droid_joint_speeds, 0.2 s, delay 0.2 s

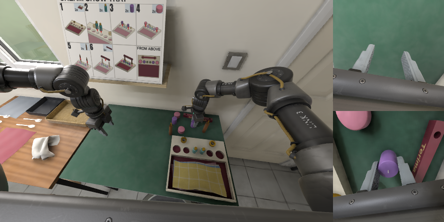R joints 90 13 -122 76 -59 8 57, 579 -162 821, 0 0 -100, 99 14 0, 35. L joints 108 48 -117 126 -72 2 69, 425 322 952, 0 0 -100, 99 -10 0, 55. Torso joints 750. Base. Head 3 49. Camera 128 4 1443, 66 3 -75, 5 -100 0

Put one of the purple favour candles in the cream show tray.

[0.16, 0.02, -0.06, 0.15, 0.01, 0.08, 0.11, 1.00, 0.02, 0.01, 0.01, 0.01, -0.01, 0.01, 0.01, 0.50, -0.007, 0.000, 0.000, 0.00, 0.00, 0.00]
